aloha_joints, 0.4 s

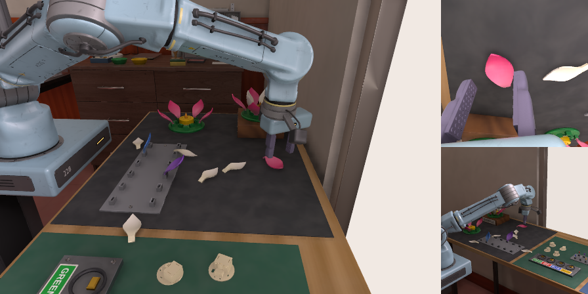R joints 35 67 60 71 -77 87 -122, 681 -71 49, -5 7 -100, -87 -50 0, 44. Torso joints 428. Camera 609 -618 324, -6 90 -44, 100 7 0
[0.607, 1.167, 1.055, 1.246, -1.348, 1.515, -2.125, 0.62, 0.428]

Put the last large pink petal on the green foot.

[0.608, 1.176, 1.061, 1.261, -1.360, 1.503, -2.111, 0.62, 0.428]
